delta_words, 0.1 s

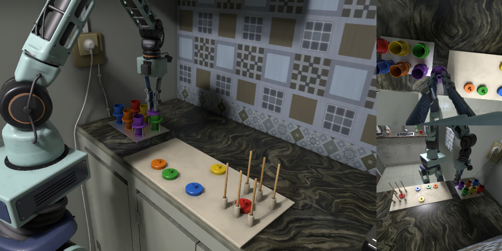R -127 401 1061, 0 100 0, 89 0 -46, 14. Base. Camera 560, 1 42 91, 100 -2 0

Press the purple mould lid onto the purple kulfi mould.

R left 26 up 8 away 24 tipaway 0 close 4 B500500500
